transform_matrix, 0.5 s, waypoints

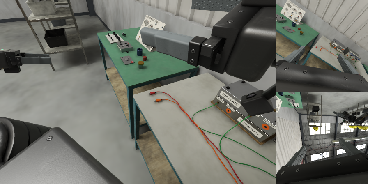R 325 118 578, 23 97 -7, -95 21 -23, 110. L 274 554 402, 88 -39 -29, -30 -91 29, 110. Base. Head 34 43. Camera 119 47 625, 60 41 -68, 57 -82 0
right matrix: 0.204 -0.952 0.228 0.325 -0.118 0.207 0.971 0.118 -0.972 -0.225 -0.070 0.578; gripper: 0.110
left matrix: 0.376 -0.304 0.876 0.274 0.164 -0.908 -0.385 0.554 0.912 0.289 -0.291 0.402; gripper: 0.110
base: 0.000 0.000 0.000
head: 0.601 0.753

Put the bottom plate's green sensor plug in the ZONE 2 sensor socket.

right matrix: 0.205 -0.952 0.228 0.324 -0.118 0.208 0.971 0.117 -0.972 -0.226 -0.070 0.579
left matrix: 0.375 -0.303 0.876 0.274 0.164 -0.908 -0.385 0.553 0.912 0.288 -0.291 0.402
base: 0.000 0.000 -0.285
